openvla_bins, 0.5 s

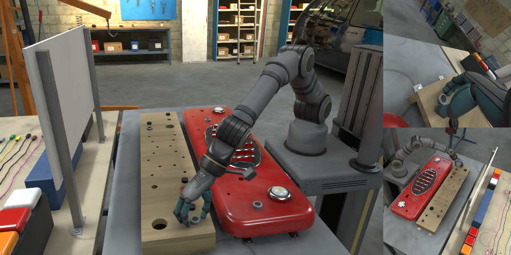R 8 210 650, 0 91 41, -86 21 -47, 31, tips 13 17 104, 18 61 105, 3 61 105. Base. Camera 1374, 0 -91 -41

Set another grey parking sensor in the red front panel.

128 128 128 128 128 128 56 128 133 128 128 121 128 128 121 128 128 128 128
